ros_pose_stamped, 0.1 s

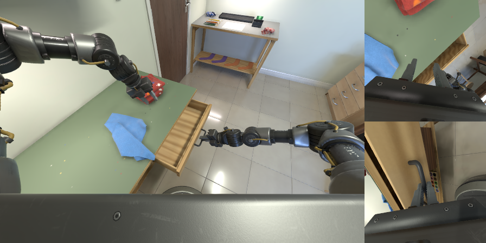R 483 -127 693, 33 67 -67, -29 -60 -75, 10. L 585 164 929, 13 -33 -94, 16 -92 35, 42. Base. Head 0 54. Camera 122 0 1383, 58 0 -81, 0 -100 0
right_pose: {position: {x: 0.4826, y: -0.1266, z: 0.6927}, orientation: {x: -0.889, y: 0.205, z: -0.094, w: 0.398}}
right_gripper: {position: 0.0097}
left_pose: {position: {x: 0.5845, y: 0.1642, z: 0.9288}, orientation: {x: 0.979, y: 0.093, z: 0.052, w: 0.171}}
left_gripper: {position: 0.0425}
base: {forward: 0.0000, left: 0.0000, turn_left: 0.000}
head: {pan: 0.001, tilt: 0.951}

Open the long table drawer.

right_pose: {position: {x: 0.4807, y: -0.1326, z: 0.6906}, orientation: {x: -0.890, y: 0.207, z: -0.091, w: 0.395}}
right_gripper: {position: 0.0002}
left_pose: {position: {x: 0.5851, y: 0.1643, z: 0.9285}, orientation: {x: 0.980, y: 0.093, z: 0.051, w: 0.171}}
head: {pan: 0.003, tilt: 0.950}
